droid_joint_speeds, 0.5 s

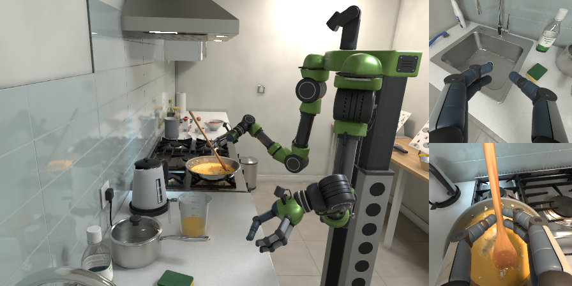R joints 37 -1 125 66 -96 56, 540 -353 196, 85 0 -53, 0 -100 0, 8, tips 0 -15 145, 12 10 146, -12 11 146. L joints 63 4 126 62 -98 58, 442 568 236, 75 44 -50, 46 -88 -9, 28, tips 0 23 145, 12 -22 147, -12 -22 146. Torso joints 700. Base. Camera 574 1223 685, -2 -96 -29, -100 2 3

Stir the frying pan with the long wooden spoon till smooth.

[0.09, 0.24, -0.29, 0.04, -0.05, -0.08, 1.00, 0.000, 0.000, 0.000, 0.000, 0.000, 0.000, 0.000, 0.000, 0.000, -0.01, 0.00, 0.00, 0.00, 0.00, 0.00, 0.78, 0.000, 0.000, 0.000, 0.000, 0.000, 0.000, 0.000, 0.000, 0.000, 0.000, 0.000, 0.000, 0.000]
